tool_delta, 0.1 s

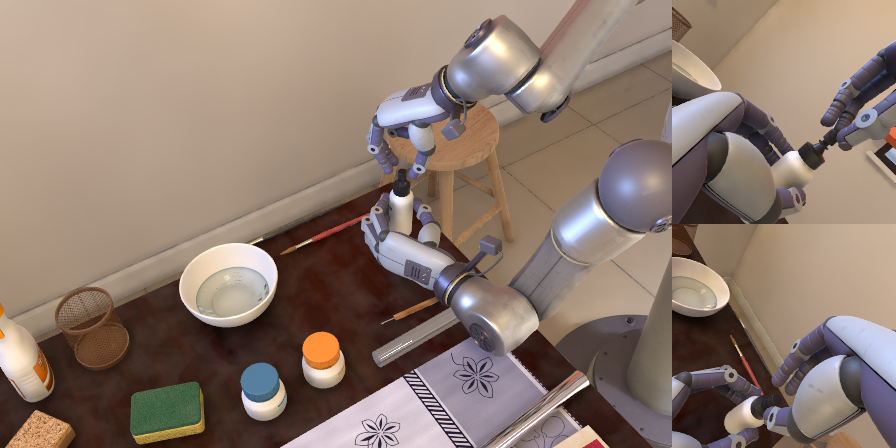R 45 714 812, -2 100 3, -88 -3 48, 22, tips 16 32 137, 24 71 138, 6 71 137, -11 30 88. L 42 790 809, -2 6 100, 99 12 1, 30, tips 16 -28 136, 25 -75 138, 6 -74 138, -14 -72 133. Camera 901, -5 71 70, 100 7 0

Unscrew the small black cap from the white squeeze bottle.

R500501506500500500499t500502499i500500500m500500500r500500499 L500500500500500500485t501470489i501513497m500513495r498503500
